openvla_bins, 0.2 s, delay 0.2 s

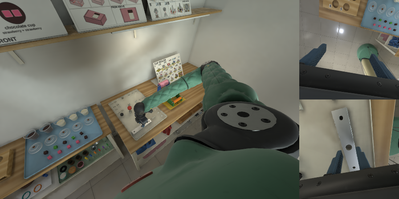R -65 204 872, 0 68 73, 64 57 -52, 34. L -848 172 158, 0 68 73, 79 -45 42, 110. Base. Head -38 47. Camera 830, 1 -68 -73

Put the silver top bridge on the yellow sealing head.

129 128 128 128 128 128 120 128 128 128 128 128 128 255 128 128 128 128 128
